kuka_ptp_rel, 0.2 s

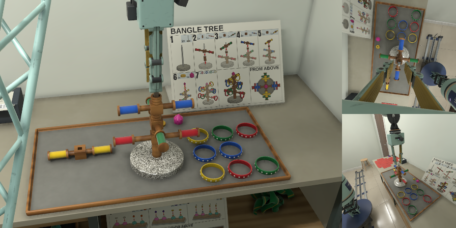R joints 26 31 100 0 49 63, 711 -335 1097, 0 0 -100, -100 -1 0, 44. Torso joints 144. Camera -222 -197 1642, 80 -16 -57, -19 -98 1

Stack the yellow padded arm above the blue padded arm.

PTP_REL {A1 -1.16, A2 -1.55, A3 0.23, A4 0.66, A5 1.02, A6 0.76}
